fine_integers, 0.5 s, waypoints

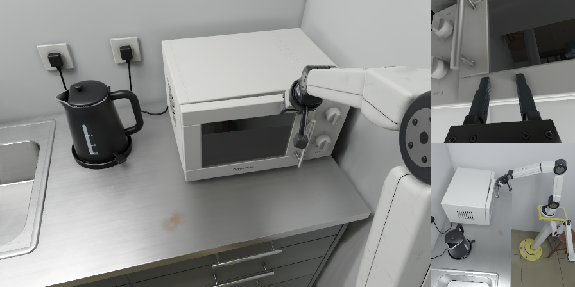R 606 -113 252, 57 -13 -81, 22 98 0, 33. Camera 70 226 724, 69 -19 -70, -25 -97 2
60590,-11295,25206,2803,25086,-918,3256

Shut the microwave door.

62383,-11443,25201,2784,25026,-868,3187
